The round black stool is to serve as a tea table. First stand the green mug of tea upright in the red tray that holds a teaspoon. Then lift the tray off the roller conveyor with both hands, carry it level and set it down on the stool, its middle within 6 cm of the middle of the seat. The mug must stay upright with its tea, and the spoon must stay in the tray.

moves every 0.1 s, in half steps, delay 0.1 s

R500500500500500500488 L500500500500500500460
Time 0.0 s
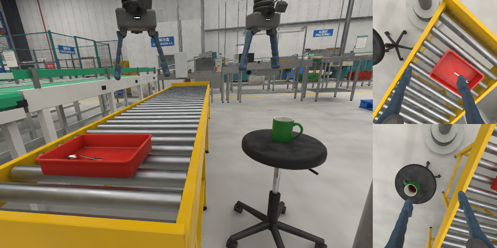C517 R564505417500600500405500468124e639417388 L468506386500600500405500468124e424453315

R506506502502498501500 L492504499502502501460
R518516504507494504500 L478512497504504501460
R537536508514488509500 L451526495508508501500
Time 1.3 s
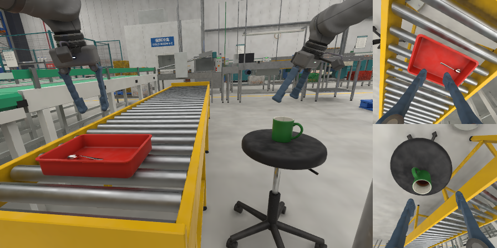C517 R597538424472590533421497439112e678438362 L425529381501597525401504490046e415458280

R562558509525482514500 L373564485522518503500
R540536506516488509500 L375566485522518503500
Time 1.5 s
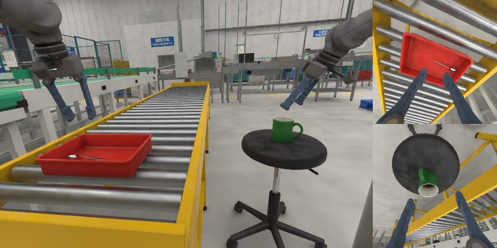C517 R603544425465585539425499434112e681440357 L415534380502595531400504495046e414458276

L375566485522518503500
L376564486522518503500
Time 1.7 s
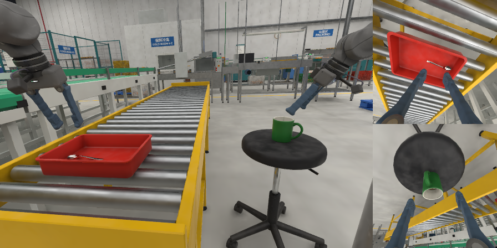C517 R606547425461582541427500431112e682441356 L405540378503593536400503501046e415459274

L381564485522518503500
L397554486520516504500
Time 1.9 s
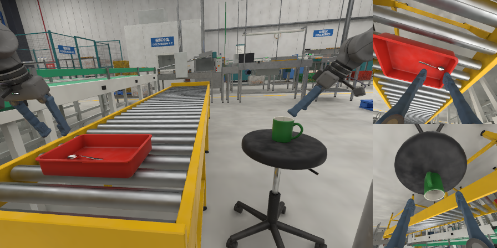C517 R607547425461582541428500431112e682441356 L395545377505591542400503506046e416461274

L421544490516512503500
L451528495511506504500
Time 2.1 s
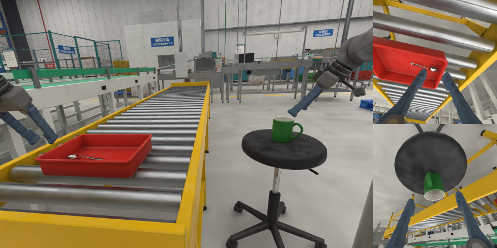C517 R607547425461582541428500431112e682441356 L386549376507588546401502511046e418464276

hold
L492506499
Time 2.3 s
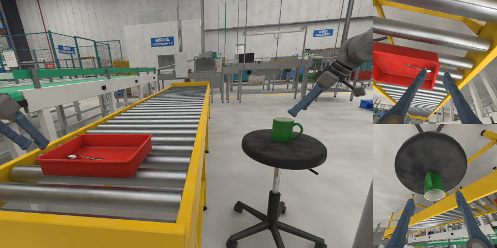C517 R607547425461582541427500431112e682441356 L382551376507587549401501513046e419466277

hold
hold
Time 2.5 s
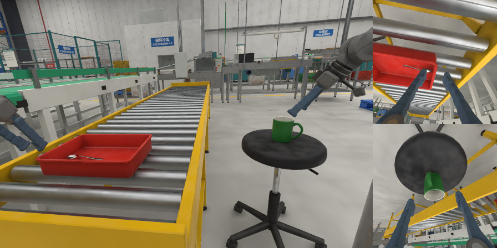C517 R607547425461582542427500431112e682441356 L382552375506587550401500513046e419466277

hold
R496512507 L503514511500502500500
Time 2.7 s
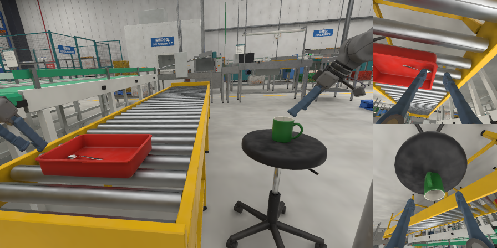C517 R607547425461582541427500431112e682441356 L382552375506587550401500513046e419466277

R487526515 L503532522
R474552528 L507560538
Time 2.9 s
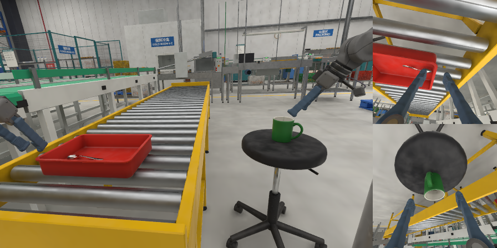C517 R607548426461582542427500431112e681442357 L382553376506587550401500513046e420467279

R465572537 L508578547
R461582542e429552547 L509574545
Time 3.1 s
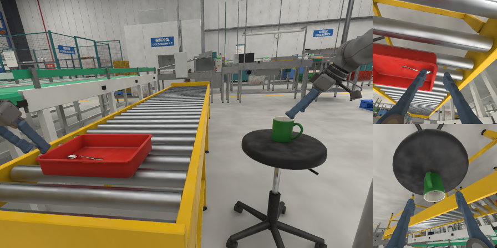C517 R605552428461582541428500431112e677446360 L382558379507586550401500514046e423471285

R464582541e427550544 L507558536
R471564533e439538533 L503534522
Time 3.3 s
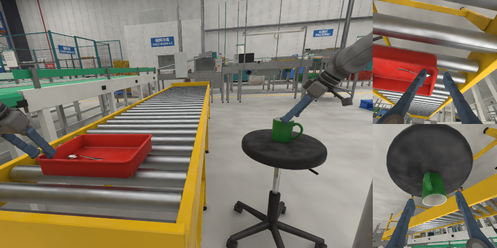C517 R601559432461582541428500431112e671450364 L383564383507586550401501514046e427473293

R478544524
R488524513
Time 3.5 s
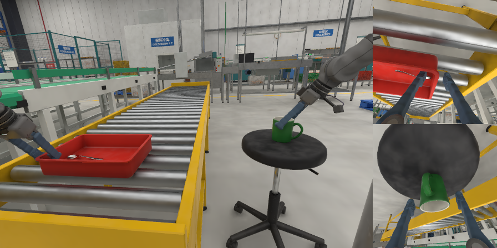C517 R599564434461582541428500431112e666452366 L383567385507586550401500514046e428474296

hold
hold
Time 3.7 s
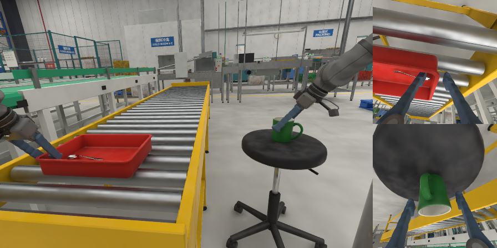C517 R598566435461582541428500431112e665453367 L383567385507587550401500514046e428474296

R501502503500500500460 L500500500500500500460
R502500501500500500460 L500500500500500500460
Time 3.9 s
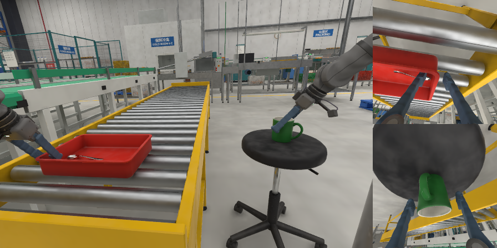C517 R598566435461582541427500431112e665453367 L383567385507587550401500514046e428474296

R500500500500500500460 L500500500500500500460
R500500500
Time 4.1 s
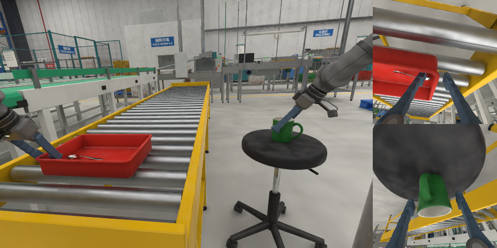C517 R598566436461582541428500431112e665453367 L383567385507587550401500514046e428474296

hold
L500500500500500500463
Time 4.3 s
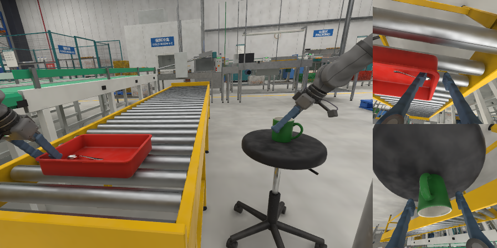C517 R598566435461582541428500431112e665453367 L383567385507587550401500514025e428474296

hold
R500500500500500500460
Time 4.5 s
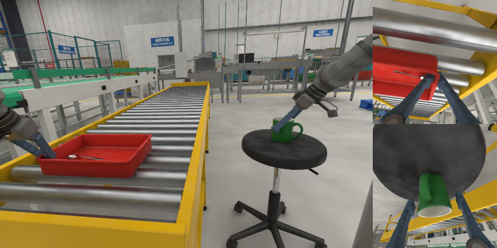C517 R598566436461582541428500431103e665453367 L383567385507587550401500514003e428474296

R500500500500500500460
R500500500500500500490
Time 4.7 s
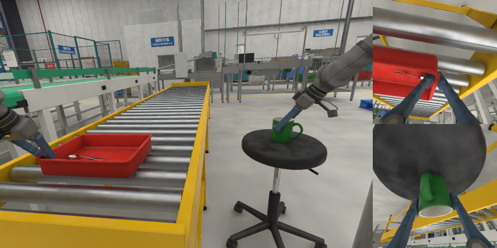C517 R598566436461582541427500431080e665453367 L383567385507587550401500514003e428474296

R500498500500500500490
R500492500500500500490
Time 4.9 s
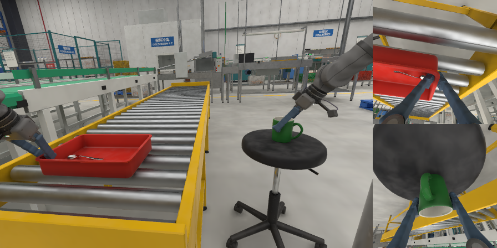C517 R598566436461582541427500431079e665453367 L383567385507587550401500514003e428474296

R500482500
R500466500
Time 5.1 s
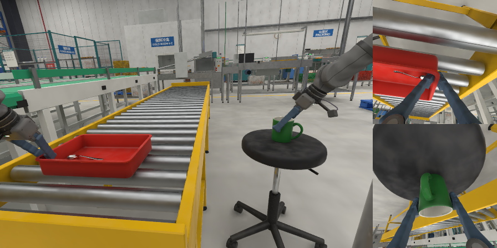C517 R598566435461582541428500431079e665453367 L383567385507587550401500513003e428474296

R499454502
R498454499
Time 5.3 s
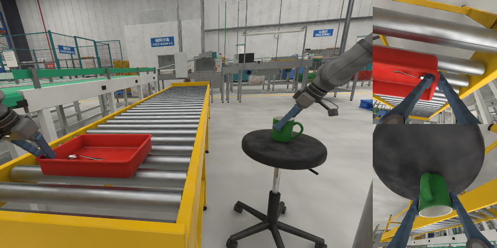C517 R598564435461582541427500431079e666451366 L383567385507587550401500513003e428474296

R500460500
R501474498
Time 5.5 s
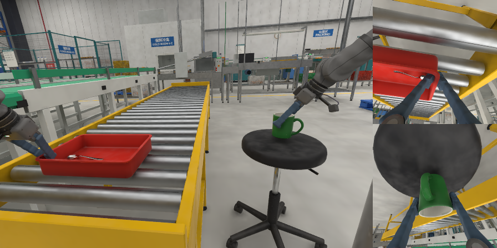C517 R598560435461582541427500431079e668449366 L383567385507587550401500513003e428474296

hold
hold
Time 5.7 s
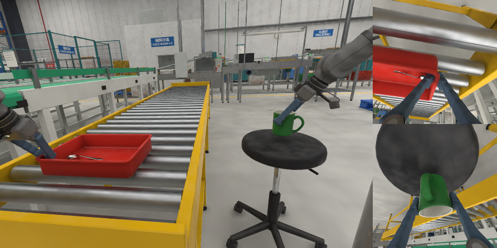C517 R598558435461582541427500431079e669448366 L383567385507587550401500513003e428474296

hold
R492488498 L508500494
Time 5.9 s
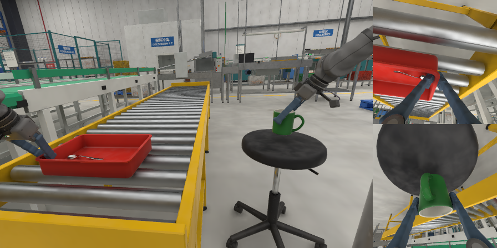C517 R598558435461582541427500431079e669448366 L383567385507587550401500513003e428474296

R483474493 L520500490
R467452485500498500500 L540500479
